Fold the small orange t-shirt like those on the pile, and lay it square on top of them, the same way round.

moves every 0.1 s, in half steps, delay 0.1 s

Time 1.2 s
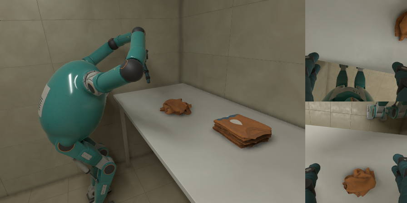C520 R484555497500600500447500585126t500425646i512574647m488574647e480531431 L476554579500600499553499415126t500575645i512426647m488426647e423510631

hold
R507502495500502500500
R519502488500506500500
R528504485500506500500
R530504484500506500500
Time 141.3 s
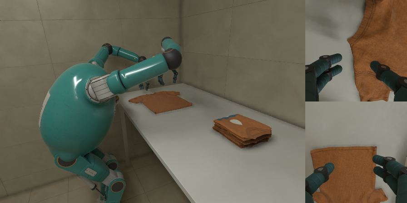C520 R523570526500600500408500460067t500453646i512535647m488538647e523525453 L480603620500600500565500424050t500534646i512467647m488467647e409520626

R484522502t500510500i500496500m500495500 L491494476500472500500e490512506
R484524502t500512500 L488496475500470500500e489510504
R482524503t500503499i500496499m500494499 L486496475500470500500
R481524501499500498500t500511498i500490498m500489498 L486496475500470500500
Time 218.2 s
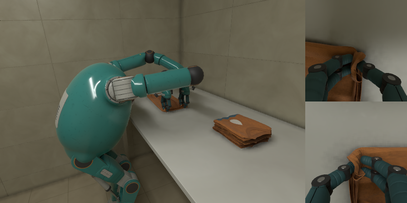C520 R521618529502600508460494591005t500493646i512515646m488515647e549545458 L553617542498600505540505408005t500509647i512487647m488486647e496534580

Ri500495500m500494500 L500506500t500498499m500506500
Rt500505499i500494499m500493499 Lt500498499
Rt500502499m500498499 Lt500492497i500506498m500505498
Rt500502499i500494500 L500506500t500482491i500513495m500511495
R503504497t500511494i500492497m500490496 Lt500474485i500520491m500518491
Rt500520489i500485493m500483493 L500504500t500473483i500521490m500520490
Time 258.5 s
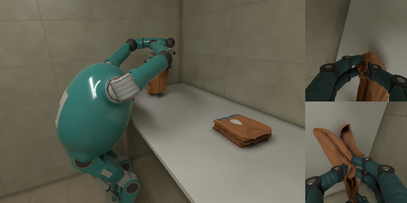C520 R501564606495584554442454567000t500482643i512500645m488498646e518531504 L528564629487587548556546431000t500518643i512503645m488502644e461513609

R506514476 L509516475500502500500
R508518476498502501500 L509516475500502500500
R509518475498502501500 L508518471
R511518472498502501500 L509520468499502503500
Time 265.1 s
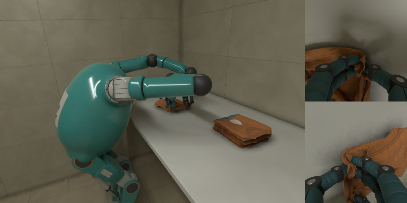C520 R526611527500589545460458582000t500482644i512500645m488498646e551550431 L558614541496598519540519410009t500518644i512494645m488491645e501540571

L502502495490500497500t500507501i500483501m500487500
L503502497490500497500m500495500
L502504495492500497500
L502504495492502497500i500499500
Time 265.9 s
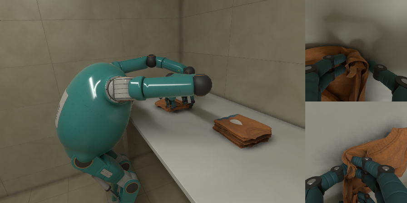C520 R526611527500589545460458582000t500482644i512500645m488498646e551550431 L560615539500600505540505408038t500528645i512474646m488473646e499541577

L502502495492500497500
L501500497495500498500
hold
hold
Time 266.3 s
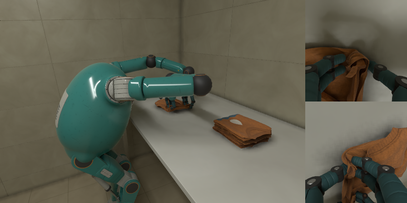C520 R526611527500589545460459582000t500482644i512500645m488498646e551550431 L560615538502600501540500408038t500528645i512473646m488473646e498542579

hold
L505502485t500503500i500497500m500497500
L511502472498500501500t500511500i500488500m500489500
L515502466496500500500t500517500i500483500m500483500
L514500469496500500500i500485500
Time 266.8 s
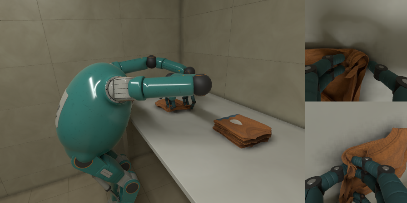C520 R526611527500589545460459582000t500482644i512500645m488498646e551550431 L561615535501600500540500408044t500531645i512470646m488470647e499543576

L512494476496500500500
L511484483i500497500
L508466488
L506452493
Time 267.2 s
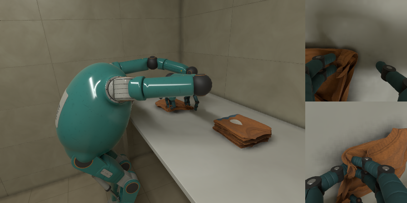C520 R526611527500589545460459582000t500482644i512500645m488498646e551550431 L564614530501600497540497408072t500545645i512456646m488456647e501544572

L501448502
L500450511502500499500
L497450519504500499500
L492448523503500497500
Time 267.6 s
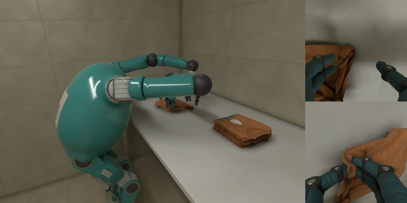C520 R526611527500589545460458582000t500482644i512500645m488498646e551550431 L564603530502600498540497408072t500545645i512456646m488456646e500538571

L488448529
L487450533502500499500
L489454537504500499500
L487456537504500499500
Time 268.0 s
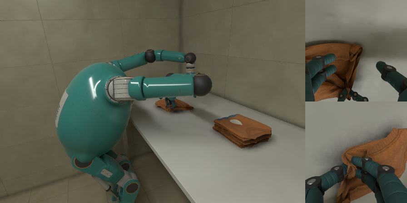C520 R526611527500589545460458582000t500482644i512500645m488498646e551550431 L562592536504600500540498408072t500545645i512456646m488456646e497532576

L487458537504500499500e477466524
L487462537e479472523
L485464538502500499500
L485468538
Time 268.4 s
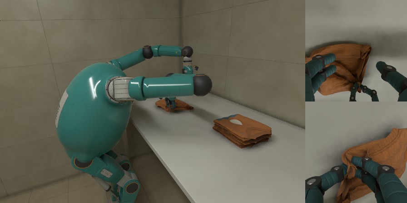C520 R526611527500589545460458582000t500482644i512500645m488498646e551550431 L559583544505600502540500408072t500545645i512456646m488456646e493525582

L483470539
L483472539499500498500
L484474541501500497500
L484476541
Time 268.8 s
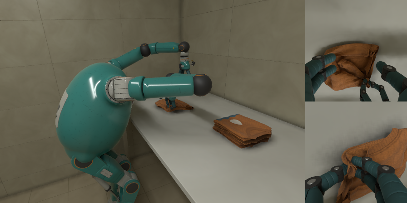C520 R526611527500589545460458582000t500482644i512500645m488498646e551550431 L556576553506600502540500408072t500545645i512456646m488456646e487522589

L483480539
L485482538
L484484536
L485486534501500497500
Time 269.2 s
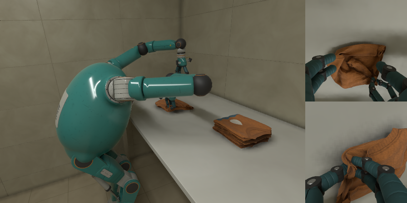C520 R526611527500589545460458582000t500482644i512500645m488498646e551550431 L552571561507600503540500408072t500545645i512456646m488456646e482520595

L486490529
L488492524
L493494516
hold
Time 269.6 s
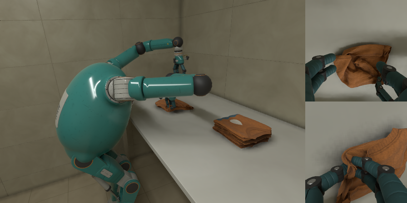C520 R526611527500589545460458582000t500482644i512500645m488498646e551550431 L549569568508600503540500408072t500545645i512456646m488456646e478519599

hold
hold
hold
L491502499500492500500t500498500i500502500m500502500
L481504497498484501500t500490500i500510500m500510500
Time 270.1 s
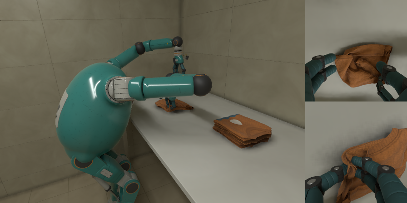C520 R526611527500589545460459582000t500482644i512500645m488498646e551550431 L549569569508600504540500408072t500545645i512456646m488456646e478519600

L474504495499482503500t500488500i500512500m500512500
L473504496499480503500t500488500i500512500m500512500
L471504496497476503500t500489500i500512500m500512500e483490511
L468506495497474503500t500494499i500505499m500505499
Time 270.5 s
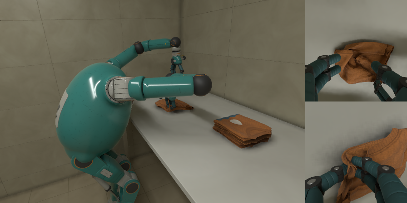C520 R526611527500589545460458582000t500482644i512500645m488498646e551550431 L544569568506600504551500414051t500534645i512466646m488467647e475519602

L465508492497472503500t500498500i500502500m500502500
L465510492497472503500t500496499i500503499m500503499
L463510493497470503500t500487497i500510498m500510498
L462510491497468503500t500498500i500501500m500501500
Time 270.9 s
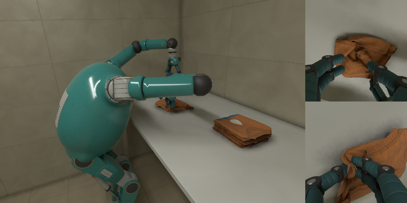C520 R526611527500589545460458582000t500482644i512500645m488498646e551550431 L537571567504600503568499427039t500528645i512472646m488472646e471517605

L461512489497468503500t500492498i500506499m500506499
L461512489497468503500t500505502i500497502m500497502
L461514487497466503500i500498501m500498501
L463514487497466503500t500506502
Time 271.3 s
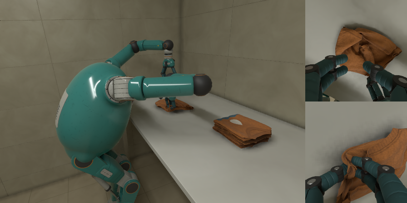C520 R526611527500589545460458582000t500482644i512500645m488498646e551550431 L528574564501600501584500445026t500521644i512478645m488478646e467517608

L463516487500466504500e483492507
L463516487500464506500e486490503
L464516486500464506500
L467516487500466504500
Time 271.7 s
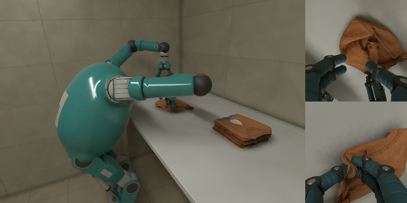C520 R526611527500589545460458582000t500482644i512500645m488498646e551550431 L520577561498600500595502469034t500526646i512475646m488475646e463515609

L467520487500466504500
L467522487500466504500
L467524487500468504500
L468524485498468505500
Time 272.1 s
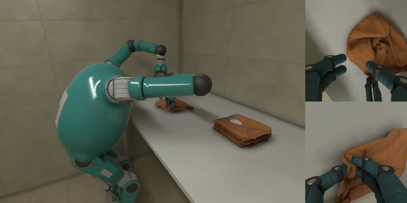C520 R526611527500589545460458582000t500482644i512500645m488498646e551550431 L512581559495600499600505495034t500526646i512475646m488475646e461515611

L468526485498470507500
L471530486500472506500
L473532485501474504500e500500500
L474534482500474504500e500498500
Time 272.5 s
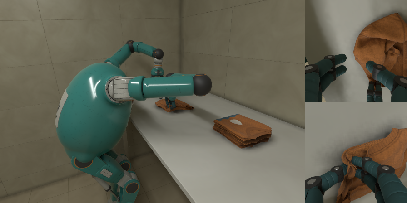C520 R526611527500589545460458582000t500482644i512500645m488498646e551550431 L505587555491600497598510518034t500526646i512475646m488475646e461516612

L474540482500478504500
L476548482500482504500
L480552482500484504500
L483546483500488504500
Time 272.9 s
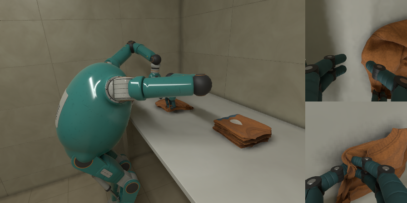C520 R526611527500589545460459582000t500482644i512500645m488498646e551550431 L500596551489599495593512534034t500526646i512475646m488475646e462517611

L489528489501494502500
hold
hold
hold
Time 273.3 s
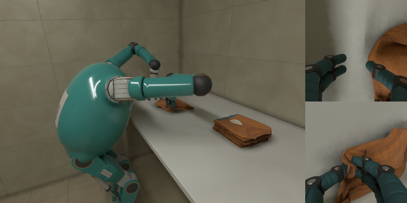C520 R526611527500589545460459582000t500482644i512500645m488498646e551550431 L497602549487599495591514539034t500526646i512475646m488475646e465520611

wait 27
L500508500
L500516500
L502522499
L502524499
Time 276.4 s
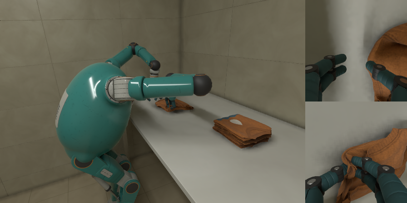C520 R526611527500589545460459582000t500482644i512500645m488498646e551550431 L497604549487599495591514539034t500526646i512475646m488475646e465521611

L504526499
L504526499
L502526499
L502524499
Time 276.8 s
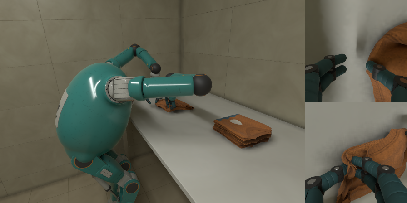C520 R526611527500589545460459582000t500482644i512500645m488498646e551550431 L498610549487599495591514539034t500526646i512475646m488475646e468523610

L502522499e509508496
L502518499e506500498
hold
L502502499
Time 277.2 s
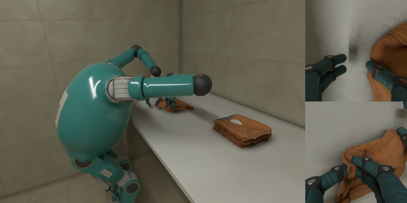C520 R526611527500589545460459582000t500482644i512500645m488498646e551550431 L498614549487599495591514539034t500526646i512475646m488475646e470525610

hold
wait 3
L500502500
hold
L500504500
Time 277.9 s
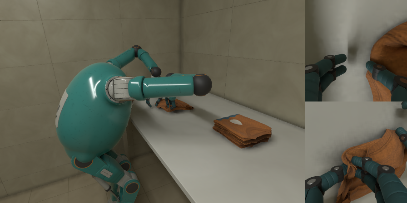C520 R526611527500589545460459582000t500482644i512500645m488498646e551550431 L499615549487599495591514539034t500526646i512475646m488475646e470525609

L497504499
hold
L500502500
L500504500
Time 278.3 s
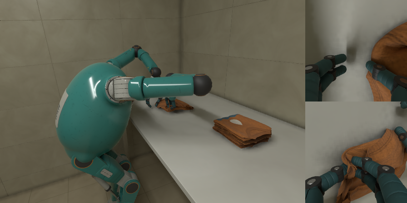C520 R526611527500589545460458582000t500482644i512500645m488498646e551550431 L498615548487599495591514539034t500526646i512475646m488475646e470526609

L500504500
L500504500
hold
L500504500
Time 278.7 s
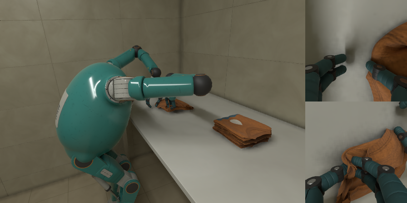C520 R526611527500589545460459582000t500482644i512500645m488498646e551550431 L498616548487599495591514539034t500526646i512475646m488475646e471526609

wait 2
L497502499
L495502498
L493502498498498501500
L492502497
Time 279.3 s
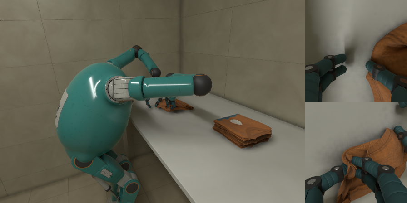C520 R526611527500589545460458582000t500482644i512500645m488498646e551550431 L498616548488599495591514539034t500526645i512475646m488475646e471526609

L490502495
L490502495
L488502496t500501500
L487502494
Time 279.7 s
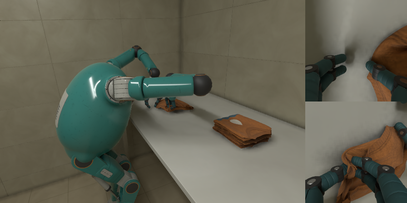C520 R526611527500589545460458582000t500482644i512500645m488498646e551550431 L496616547488599494591514540034t500526645i512475646m488475646e470526610

L487500494
L487500494
L489502494t500500501
L490502495
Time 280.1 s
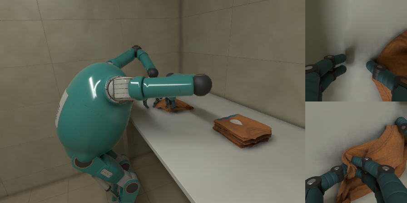C520 R526611527500589545460458582000t500482644i512500645m488498646e551550431 L493616546487599494591514540035t500527645i512475646m488475646e470526610

L490502495t500499500
L490502495
L492502497
hold
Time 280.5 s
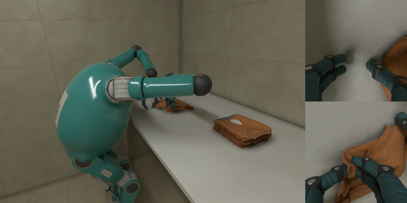C520 R526611527500589545460458582000t500482644i512500645m488498646e551550431 L491616545488599494591514540034t500526646i512475646m488475646e470526610

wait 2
L498494501
L498488501
L501484502
L503484503501502497500
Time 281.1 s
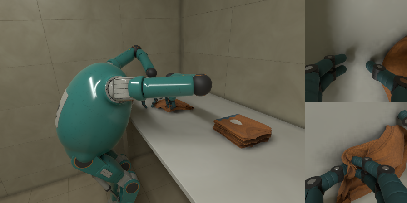C520 R526611527500589545460458582000t500482644i512500645m488498646e551550431 L491615545487599494591514540034t500526645i512475646m488475646e469525610

L506484504
L508482503
L510484505501500497500
L512486508
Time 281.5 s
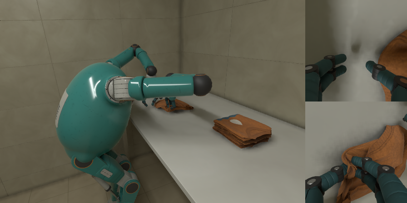C520 R526611527500589545460458582000t500482644i512500645m488498646e551550431 L492611546488599495591513539034t500526645i512475646m488475646e468523610

L517486511501500497500
L520488512502500495500
L520496512502500495500
L520502512502500495500
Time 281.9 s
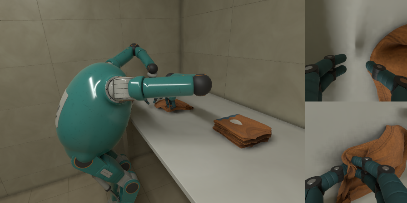C520 R526611527500589545460459582000t500482644i512500645m488498646e551550431 L495609548491600496591510539034t500526645i512475646m488475646e466522611

L519510510502500495500
L516514509502500495500
L509516505
L501516502
